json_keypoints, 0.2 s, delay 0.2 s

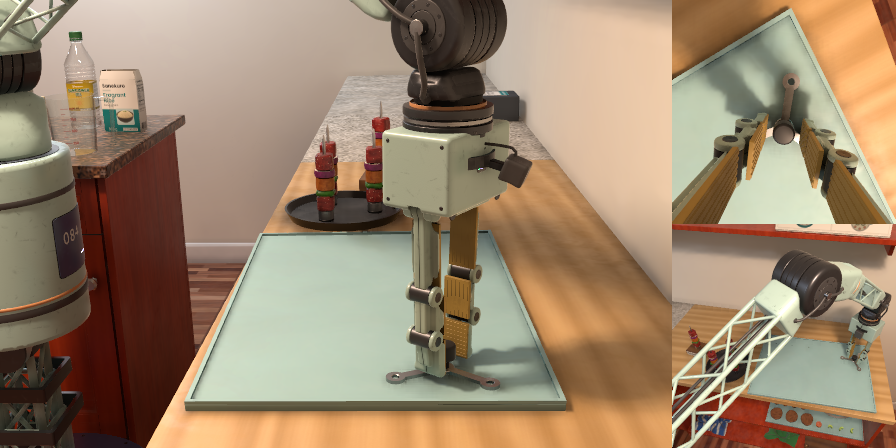R 804 -618 921, 0 0 -100, -59 -81 0, 42. Base. Camera 744 -1412 1308, -7 95 -30, 100 6 -3
{"arm": {"points": [804.4, -618.6, 1041.2, 822.3, -593.5, 921.2, 785.6, -643.5, 921.2]}, "base": [0.0, 0.0, 0.000]}

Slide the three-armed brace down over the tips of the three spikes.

{"arm": {"points": [803.8, -618.7, 1041.5, 810.2, -609.9, 921.5, 797.2, -627.7, 921.5]}}
